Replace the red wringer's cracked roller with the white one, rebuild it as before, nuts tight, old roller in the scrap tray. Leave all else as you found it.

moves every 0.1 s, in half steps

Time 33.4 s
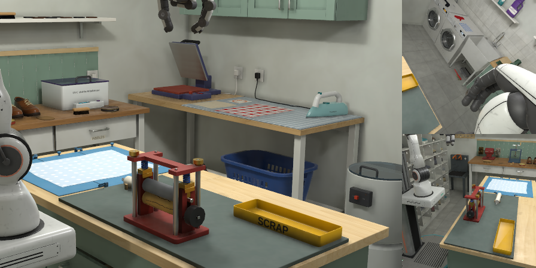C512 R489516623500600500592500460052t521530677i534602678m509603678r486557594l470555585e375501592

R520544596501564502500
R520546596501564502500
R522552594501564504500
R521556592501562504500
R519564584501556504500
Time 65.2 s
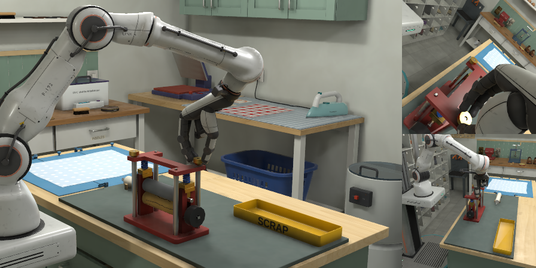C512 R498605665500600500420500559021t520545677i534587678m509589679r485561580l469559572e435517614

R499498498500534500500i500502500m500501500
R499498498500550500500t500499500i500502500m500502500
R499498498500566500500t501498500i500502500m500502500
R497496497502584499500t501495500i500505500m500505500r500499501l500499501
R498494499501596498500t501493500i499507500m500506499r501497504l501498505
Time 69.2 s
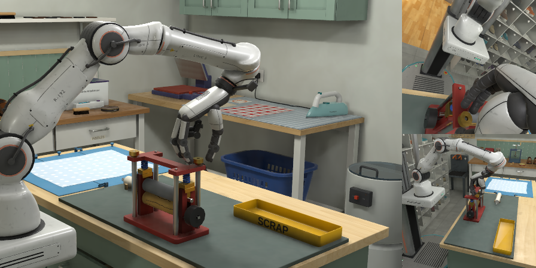C512 R499605665500600499403500478037t521537676i534596678m509596678r486557594l469555585e441526628

R498498501504518501500
hold
hold
R498498499
Rt500506500i500494500m500494500
Rt500511500i500488500m500488500
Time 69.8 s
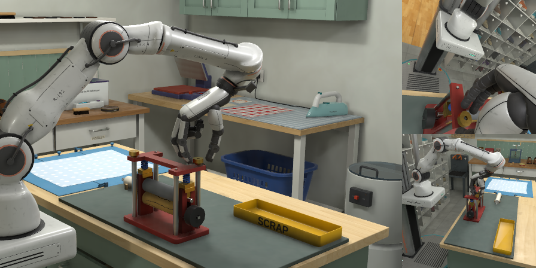C512 R499605665500600500402500482035t521538677i534594678m509594678r486557594l469555585e441526627

Rt500511500i500488500m500488500
Rt500501500i499499500m500499500
Rt501506498i499500499m500498498r500500497l501501498
Rt501513495i499497497m499495496r500500496l501501496
Rt501515495i499494497m499493496r500500496
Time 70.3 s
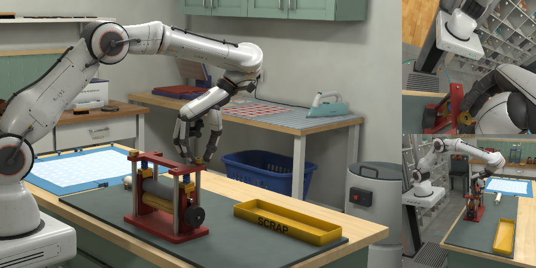C512 R499605665500600500402500481021t522545676i534587678m509589678r486557591l470556583e441526627

Rt501512497i499494499r500500496l501501496
R496498499500494500500t500509498i499495499m500494498r500500496l501501496
R496498501500482500500r500501496
R496498501500464500500i499496499r500501496l500501497
R496498501500446500500t500512497r500501496l500501497
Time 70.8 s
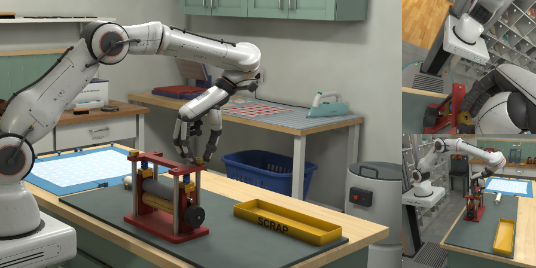C512 R499605665500600501405500468021t522545676i533587678m509588677r486558585l470557577e441526628

R496498501500426500500t500513497i499495499m500493498r499501496l500501497
R496498499499408498500t500515496i499493498r499501497l500501497
R496498499499398498500r499501497
R496498499498392499500r500502498l500501498
R496498499497394497500
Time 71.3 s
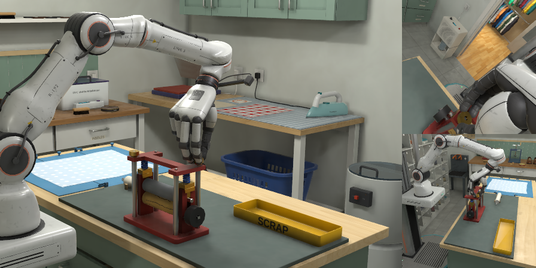C512 R499605665499600502461501408020t522545676i533586678m509588678r486559580l469559573e429520632

R496498499497394497500
R495498497499394498500
R495498497499392498500
R495498497499394496500
R497498497499398496500
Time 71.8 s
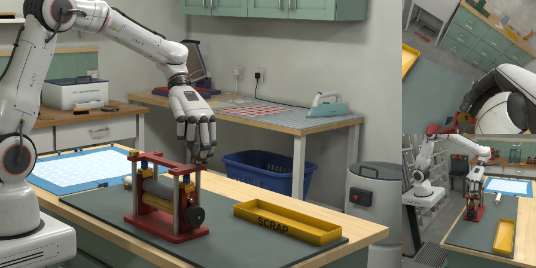C512 R498605665499600500556501417020t522546676i533586678m509588678r486560580l469560572e408506620

R497496497501400498500
R497496497501400498500t499515496m499493497r499501499
R499496496501406498500
R498496494503418497500
R498496494503430497500
